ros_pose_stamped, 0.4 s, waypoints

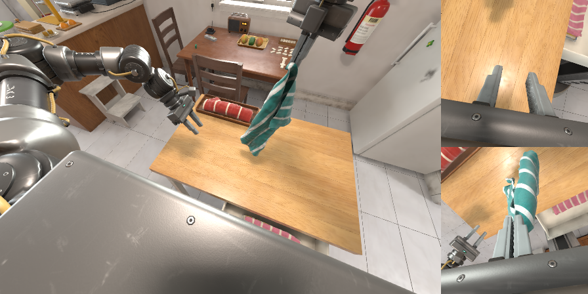R 549 -9 1315, -6 10 -99, -34 -94 -8, 2. L 445 259 1052, 0 -57 -82, -100 -7 5, 34. Base. Camera 115 26 1521, 50 20 -84, 37 -93 0
right_pose: {position: {x: 0.5494, y: -0.0090, z: 1.3146}, orientation: {x: -0.984, y: 0.171, z: 0.036, w: 0.047}}
right_gripper: {position: 0.0022}
left_pose: {position: {x: 0.4446, y: 0.2592, z: 1.0522}, orientation: {x: 0.704, y: -0.644, z: 0.204, w: 0.220}}
left_gripper: {position: 0.0344}
base: {forward: 0.0000, left: 0.0000, turn_left: 0.000}

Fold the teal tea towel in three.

right_pose: {position: {x: 0.5493, y: -0.0092, z: 1.3145}, orientation: {x: -0.984, y: 0.170, z: 0.036, w: 0.046}}
right_gripper: {position: 0.0000}
left_pose: {position: {x: 0.4443, y: 0.2590, z: 1.0524}, orientation: {x: 0.704, y: -0.643, z: 0.204, w: 0.220}}
base: {forward: -0.0002, left: 0.0000, turn_left: 0.000}
